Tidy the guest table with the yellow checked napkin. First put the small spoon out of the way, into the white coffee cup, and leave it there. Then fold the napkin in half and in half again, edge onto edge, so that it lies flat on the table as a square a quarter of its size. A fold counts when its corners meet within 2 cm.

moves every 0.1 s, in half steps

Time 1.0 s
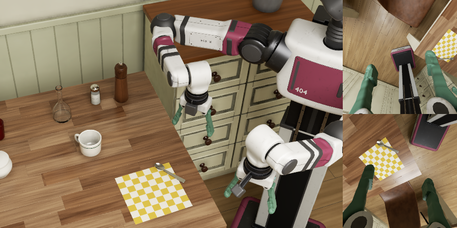C544 R530814556500600500592500460100e505760610 L561788468500600500408500540100e614751491

hold
R502500500
R508502497498502496500
R521502492495508489500
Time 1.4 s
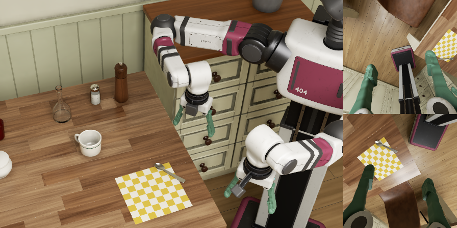C544 R531815556503600499591497458100e505761610 L561788468500600500408500540100e614750491

R535504487492512483500
R548504482488518475500
R561500476487524467500
R571492470486530460500
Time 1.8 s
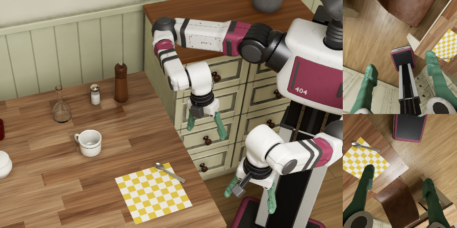C544 R543815551523597488580475446100e506764612 L561788468500600500408500540100e614750491

R578484465484536452500
R580474459485544444500
R581460453488550437500
R573446447491558429500
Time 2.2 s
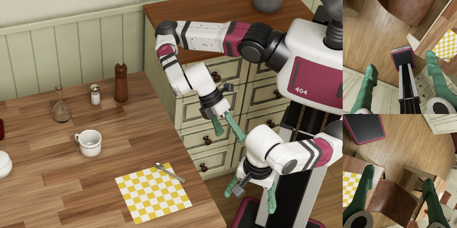C544 R560808542553577466538442428100e509770615 L561788468500600500408500540100e614750491

R558432441495564421500
R538420437498570413500
R510414435503574406500
R478414436507578398500
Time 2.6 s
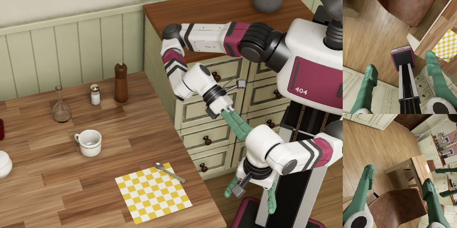C544 R566790528564536432456446429100e514777621 L561788468500600500408500540100e614750491

R441422440510582394500
R405438447510582392500
R373462460510584394500
R349490478510586394500
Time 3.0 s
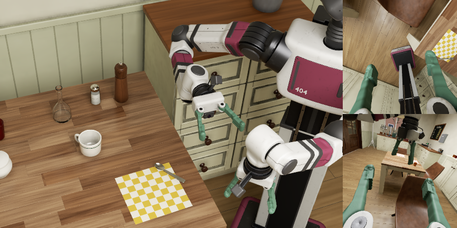C544 R543779518526505403404513475100e522783629 L561788468500600500408500540100e614750491

R337522503510588394500
R336556533510590394500
R346586562509590398500
R363612588511590403500
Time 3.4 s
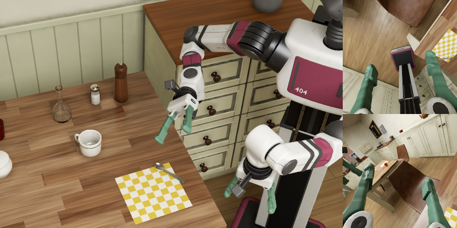C544 R509793526466517407447578533100e533789636 L561788468500600500408500540100e614750491

R389630612513592407500
R416640627518590419500
R431646618530578438500
R451648596540558454500
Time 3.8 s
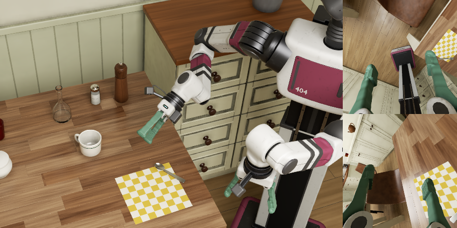C544 R491824551438557445522579557100e542793640 L561788469500600500408500540100e614750491

R481648575546540454500
R512638561547526452500
R540622548543516450500
R561604538539508449500
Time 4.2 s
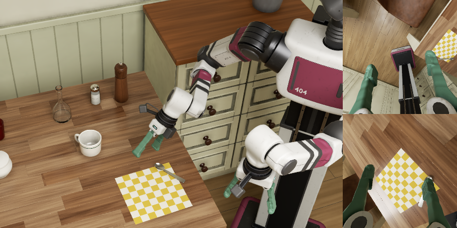C544 R495854563459589479556543571100e546805631 L561788468500600500408500540100e614750491

R570582527533500453500
R571564519526496456500
R565548512522492460500
R558536505517492465500
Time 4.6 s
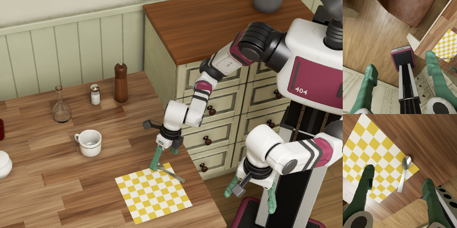C544 R510867567490599496561509579100e548812623 L561788468500600500408500540100e614750491

R540522500510492475500
R518510496505492484500
R507504495
R500502496500498498500
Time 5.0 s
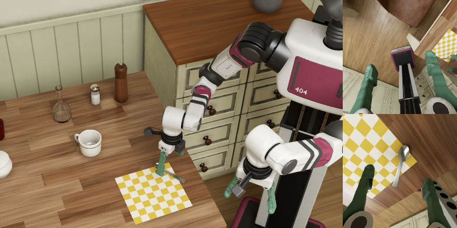C544 R515870566500600500558500582100e547814619 L561788468500600500408500540100e614750491

R500500500
hold
hold
R500500500500500500460
R500502500500500500460
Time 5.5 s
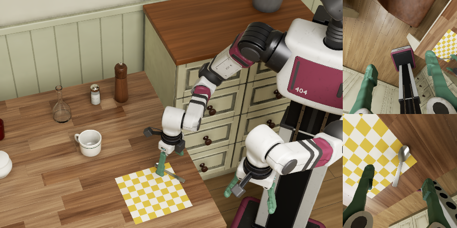C544 R514870566500600500557500582100e547813619 L561788468500600500408500540100e614750491

R500504500500500500460
R500504500
R500504498500500500460
R502506498500500500460
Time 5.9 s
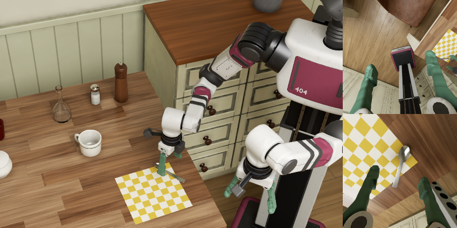C544 R514871566500600500557500582078e547814618 L561788468500600500408500540100e614750491

R502508500500500500460
R500508500500500500460
R500506500500500500460
R500506498500500502460
